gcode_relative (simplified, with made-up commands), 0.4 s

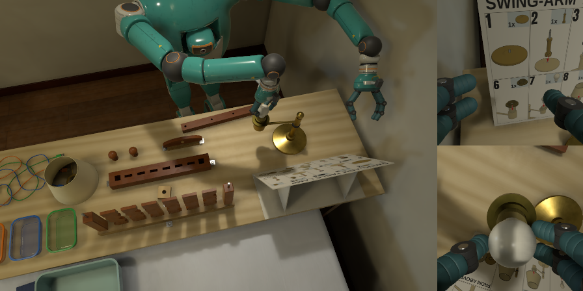R 528 53 272, 0 0 -100, -21 98 0, 36, tips 0 -26 145, 12 27 147, -12 27 147. L 715 362 271, 71 -34 -61, -43 -90 0, 60, tips 0 39 145, 12 -38 147, -12 -38 147. Base. Camera 983 -357 1217, -38 20 -90, 45 89 0

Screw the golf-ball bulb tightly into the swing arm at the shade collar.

T1 G91 G1 X-1.6 Y0.1 Z-0.4 A0.0 B0.2 C-45.8 S21.1
